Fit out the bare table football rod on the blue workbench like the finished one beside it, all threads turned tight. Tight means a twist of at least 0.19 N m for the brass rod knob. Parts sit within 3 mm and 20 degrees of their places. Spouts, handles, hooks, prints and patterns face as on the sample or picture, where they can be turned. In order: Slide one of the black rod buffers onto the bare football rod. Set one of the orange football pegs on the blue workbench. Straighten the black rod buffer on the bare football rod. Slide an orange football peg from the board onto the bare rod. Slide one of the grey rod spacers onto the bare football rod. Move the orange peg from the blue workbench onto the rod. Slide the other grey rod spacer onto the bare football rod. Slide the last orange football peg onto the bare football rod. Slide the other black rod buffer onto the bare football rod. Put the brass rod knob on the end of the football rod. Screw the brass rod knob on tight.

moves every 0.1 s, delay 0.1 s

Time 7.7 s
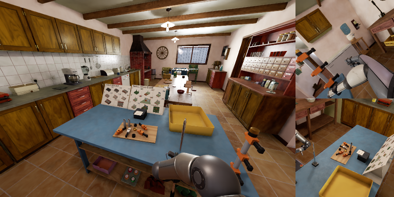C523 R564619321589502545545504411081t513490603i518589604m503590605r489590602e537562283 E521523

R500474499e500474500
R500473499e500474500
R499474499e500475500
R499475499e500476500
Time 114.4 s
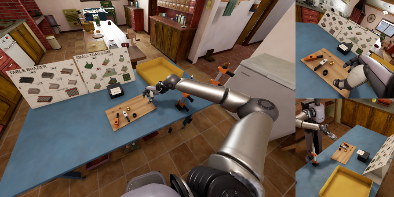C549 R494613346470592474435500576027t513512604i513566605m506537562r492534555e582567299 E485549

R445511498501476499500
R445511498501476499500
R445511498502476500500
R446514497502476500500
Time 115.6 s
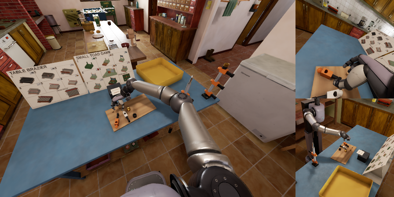C549 R450636342499594465400500504027t513512604i513566605m506537562r492534555e529585314 E485549

R487517496501490500500
R493510497
R496505498
R498502499501499500500
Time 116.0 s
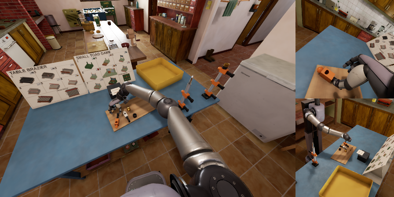C549 R446642341503594465400500493027t513512604i513566605m506537562r492534555e521588312 E485549

hold
hold
hold
hold
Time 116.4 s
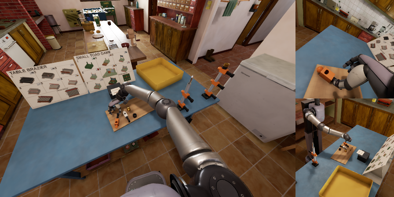C549 R445642341503594466400500492027t513512604i513566605m506537562r492534555e521588312 E485549

hold
hold
R501499498
hold
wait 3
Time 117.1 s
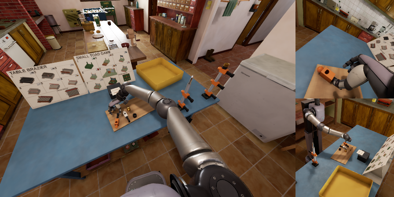C549 R446642341503594466400500492027t513512604i513566605m506537562r492534555e521588312 E485549

R500503498t500502500i500498500
R500507497t500507500i501494500m500500499r500500499
R500515494500499500500t500502500i500499500m499500500r499500500
R500521492t500506499i500495499r500500499
R500526490t499500500i499500500r500500501
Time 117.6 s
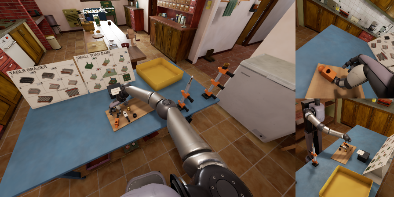C549 R446647340503594466400500491021t513516604i513562605m505537562r491534555e521590312 E485549

R500526490500499500500e501517496
R500524490
R500520492t500504500i500497500
R500514494t500505500i500495500
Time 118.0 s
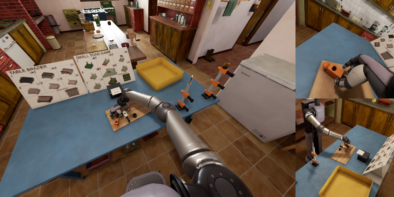C549 R446654337503594466400500491020t512517605i512562605m505537562r492534556e521594310 E485549

R500509496t500505500
R500505497t500504500i500495500
Rt500504500i500495500
R500501499t500504500i500495500
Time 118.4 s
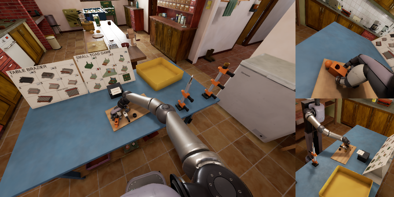C549 R446657336503594466400500490012t513522605i513557606m505537562r492534556e521595310 E485549

Rt500501499i500498499
Rt501505498i501494498m500500499r500500498
Rt501510497i502490497m501500497
Rt501511497i502490497r500500497
Rm500500497
Rm500500497r500500498
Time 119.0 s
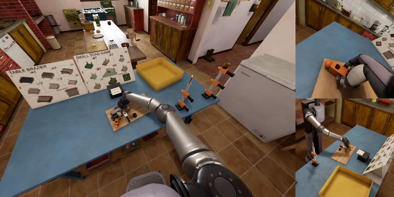C549 R446657336503594466400500490010t513523604i514555605m506537559r492534553e521595310 E485549

Rr500500498
R500497499m500500497r500500498
R500493499
R501487499m500500498r500500498
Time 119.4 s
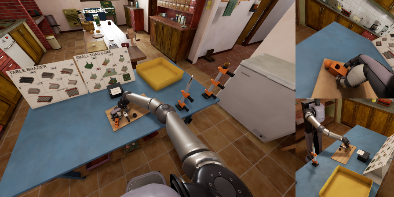C549 R446656336503594466400500490010t513523604i514555605m505537555r492534551e522595310 E485549

R503480500500502500500m500500498r500500498
R508474501500505500500
R514469502500510500500m500501498r500501498
R522467504500514500500
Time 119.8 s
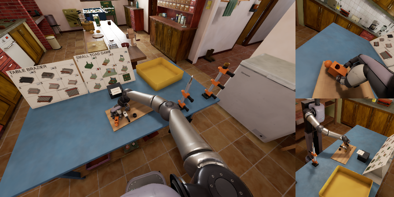C549 R448649337502594466400500495010t513523604i514555605m505537553r492534549e528591313 E485549

R529468505500519500500
R534470506500522500500e556478503
R536471506500523501500r500501499
R536472506500524501500
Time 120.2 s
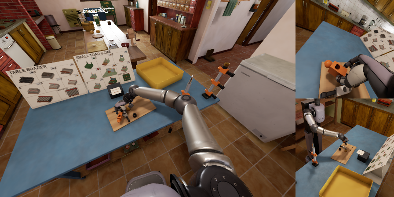C549 R458639339494594467402500518011t513523604i514555605m505538552r492535547e546583314 E485549

R536472506500524500500
R536472506499524500500
R536472506499524500500
R537472507499524500500e542478483
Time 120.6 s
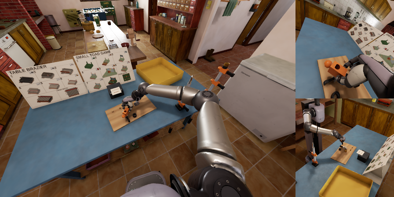C549 R470630342485594469410500544011t513523604i514555605m505538552r492536547e561574311 E485549

R536472507500524500500
R536472507500524500500
R536472506500524500500
R536472506500525500500
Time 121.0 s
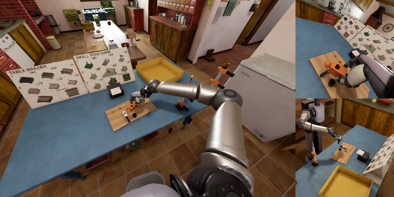C549 R482621345477594475426500567011t513523604i514555605m505538552r492536547e574567305 E485549

R536472506500525500500
R536472506500525500500
R536472506499524500500
R536472507499524500500e523496478
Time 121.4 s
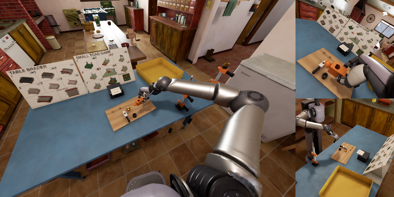C549 R494612347471594482447500585011t513523604i514555605m505538552r492536547e583562297 E485549

R535472507500524500500t502510498i500490498e522499478
R535472507500525500500e520500479
R535472506500525499500
R536472506500525499500
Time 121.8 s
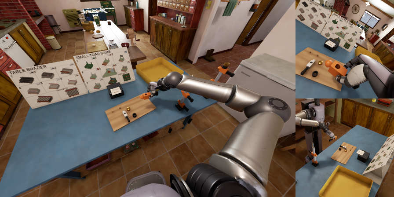C549 R506603350467594491473500596011t514524604i512555605m505538552r492536547e590562290 E485549

R535472506500524500500
R535472507500524500500
R535472507500524500500
R535472507500524500500
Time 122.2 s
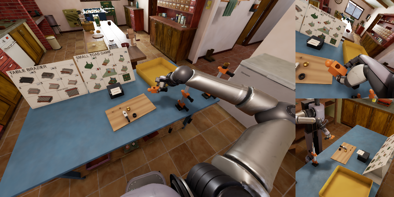C549 R518594353465594500500500600011t514524604i512555605m505538552r492536547e594561285 E485549

R535472507500525499500
R535472506500525499500
R535472506500525499500
R535473506500524500500t500510498i502490497
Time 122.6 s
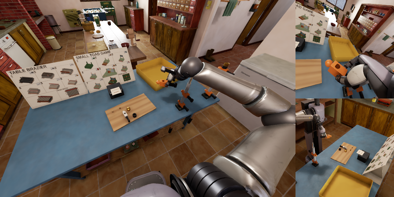C549 R530585356467594510528500596011t514524604i512555605m505538552r492536547e595560282 E485549

R535473507500524500500
R535475507500524500500
R536478508500524499500
R537485508500525499500
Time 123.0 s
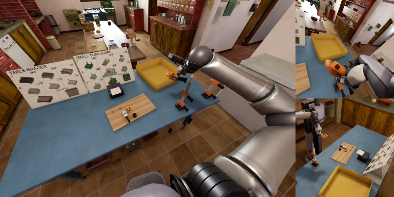C549 R542577359471594518553500585011t513523605i513555605m505538552r492536547e595559281 E485549

R539491508500525500500
R541496508500525500500
R542498508500524500500e501506501
R540500508500523499500e501505501
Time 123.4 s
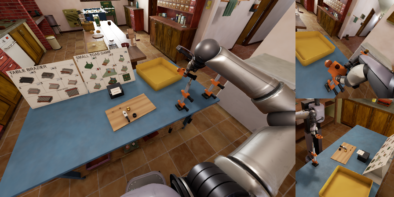C549 R555575362477594525575501566011t513523605i513555605m505538552r492536547e596559281 E485549

R537501508500521499500
R530501507500518499500
R521501504500513500500
R513501502500508500500
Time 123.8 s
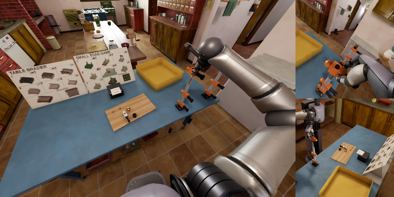C549 R566576364483594529587500549011t513523605i513555605m505538552r492536547e595559281 E485549

R506500501
R503500500500502499500
R500499500t499510497
hold
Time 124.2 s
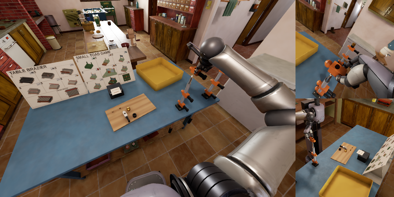C549 R568576365484594530589500546011t513523605i513555605m505538552r492536547e595559281 E485549

hold
hold
hold
hold
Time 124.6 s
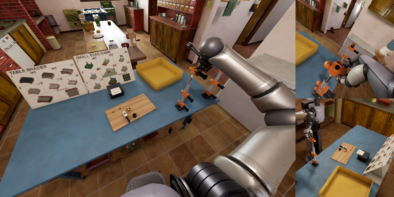C549 R568576365485594530589500546011t512523604i513555605m505538552r492536547e595559281 E485549

R498499499t502510497
hold
hold
hold
R498500500500502500500
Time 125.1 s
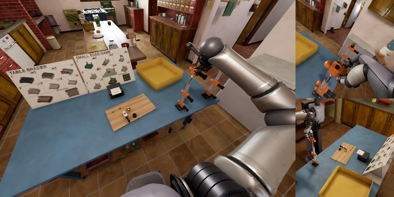C549 R568576365485594530589500546011t512523604i513555605m505538552r492536547e595559282 E485549

R498502499501504500500
R497506499500505500500
R497510499500505500500
R497513499
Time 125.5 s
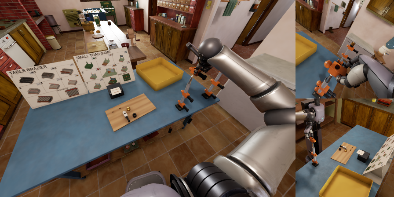C549 R568577365486594531591500542011t512523604i513555605m505538552r492536547e595559282 E485549

R498516499
R499518499
R499520500
R499523500
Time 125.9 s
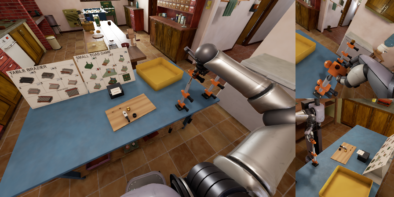C549 R568583365486594531592500540011t512523604i513555605m505538552r492536547e595561282 E485549

R499526500
R499526499
R499524499
R499516499
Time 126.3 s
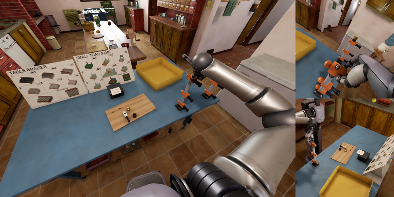C549 R568591365486594531592500540011t512523604i513555605m505538552r492536547e596563281 E485549

R500510499
R499505499
hold
hold
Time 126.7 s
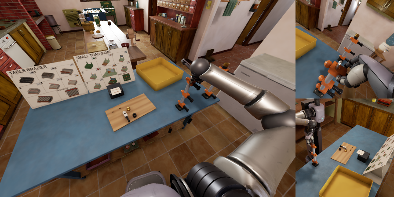C549 R568595365486594531592500540011t512523604i513555605m505538552r492536547e597564281 E485549

hold
Rt502508498i501493498
R499499500500499500500t500503499i500498499
Rt500499500i500501500
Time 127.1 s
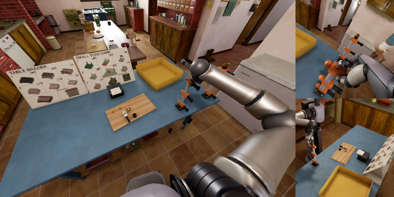C549 R568595365486594531592500540011t513523604i513556605m505538552r492536547e597564281 E485549

R500499499t499498500i500502500
R501497496t500497500i500503500
R502495492t500496500i500504500
R504490487t500489500i500510500m500499504r500499504
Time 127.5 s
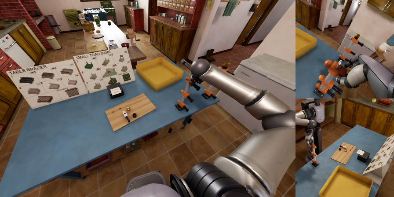C549 R568595365486594531591500541015t512521604i513559605m505538552r492536547e597564280 E485549

R505485481m500498506
R501481474500499500500i500506500m500499507r500499505
R494479470501497500500m500500505r500499505
R482484469501493500500m500500504
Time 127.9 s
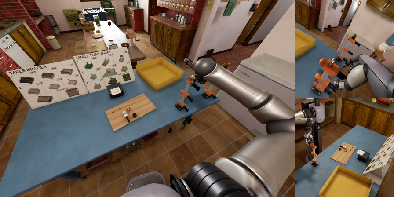C549 R569590358486594531591500541029t512511604i513568605m505536559r492535552e600567276 E485549

R470491472501490500500r500499503
R460504479501487501500
R453516487501486501500
R448528494501485501500
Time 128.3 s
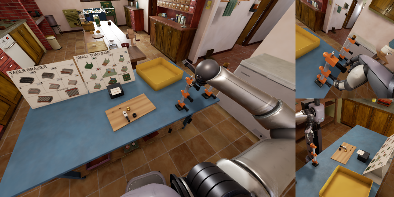C549 R560588350482593531586500551029t512510604i513568605m505536562r492533555e601567274 E485549

R447536499501484501500
R446541501501484501500
R445542502501484501500
R445541501501484502500e484495525
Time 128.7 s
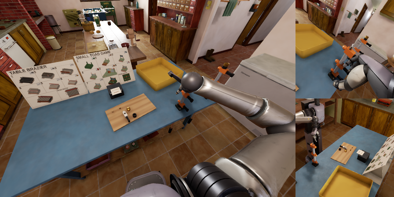C549 R543600350476593528575499566029t512510604i513568605m505536562r492533555e597565280 E485549

R444541501501483502500e480496528
R445541501501483502500e477498530
R444540501501484502500e472498533
R444540500501484502500
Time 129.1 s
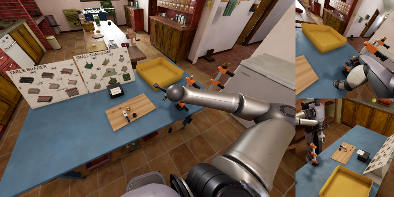C549 R524613350470592524562500579029t512510604i513568605m505536562r492533555e590563290 E485549

R444540500501484502500
R445540500501484502500
R445540499501484501500
R446539496501484501500
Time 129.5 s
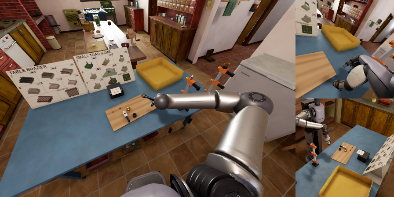C549 R506627350464591519547500588029t512510604i513568605m505536562r492533555e578564301 E485549

R447537493501485502500
R452533491501486502500
R458528491500488502500
R469521492500491501500
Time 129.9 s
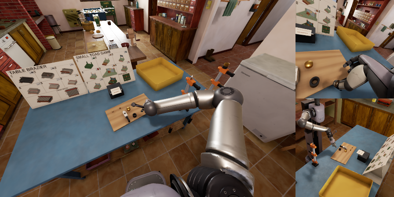C549 R490639348460591514532500595029t512510604i513568605m505536562r492533555e566568309 E485549

R479514494500494501500
R487507496
R493503497
R496501499501499500500
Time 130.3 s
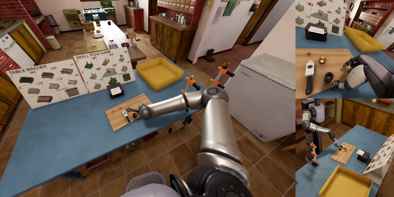C549 R483644346458590510525500597029t512510604i513568605m505536562r492533555e562570311 E485549

R498500499
R499500499
hold
hold
hold
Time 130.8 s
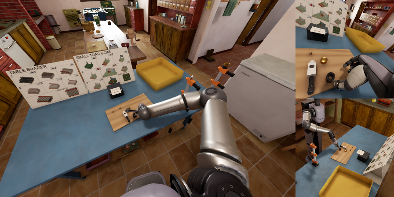C549 R482644346458590511524500597029t512510604i513568605m505536562r492533555e561571311 E485549

R498503499t500504500i500497500
R496507500t500505500i500495500
R494514500t500503500i500497500
R491520501t500504500i500497500
R490524501t500500501i500501500
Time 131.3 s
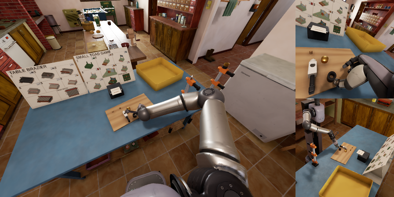C549 R481648347458590511524500597023t513514604i513564605m505536562r492533555e559573312 E485549

R489526501i500501500e486518504
R490523501t500499500e488517503
R492520501t500505500i500496500e490516502
R494514500500500500500t500506500
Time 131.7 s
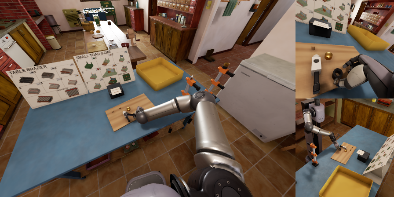C549 R478656347458590511524500597022t513515605i513564605m505536562r492533555e555578313 E485549

R496509500t500506500i500495500
R497504500t500505500i500495500
Rt500505500i500495500
Rt500503499i500498499
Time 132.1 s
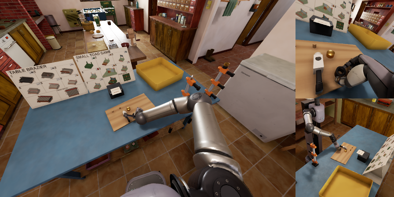C549 R477658348458590511524500597015t513520605i513559606m505536562r492533555e553580313 E485549

Rt500507498i500494499m500500499r500500499
Rt500511497i501490498m500500497r500500497
Ri501489497
Rt501512497i502488497m500500497r500500497
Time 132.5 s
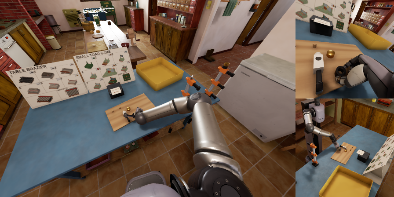C549 R477658348458590511524500597013t513522604i513559605m506536560r492534553e553580313 E485549

Rm500500497
Rr500500498
Rm500500497r500500498
hold
R500500499m500500498r500500498
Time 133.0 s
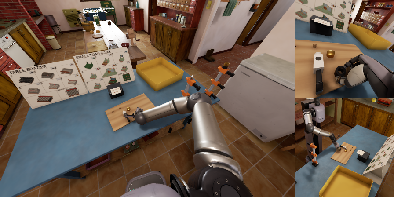C549 R477658348458590511524500597013t513522604i513558605m506536555r492534549e553580313 E485549

R500501499
Rm500501498r500501498
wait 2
R499496499
R500491499r500501499
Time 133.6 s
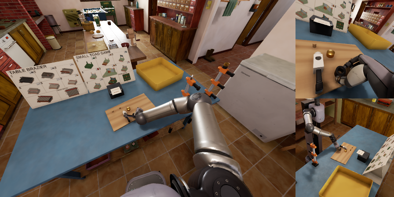C549 R477658347458590511524500597013t513522604i513558605m506537553r492535548e553580313 E485549

R502482500500501500500
R506473501500502500500
R514464503500505500500
R523457504500508500500
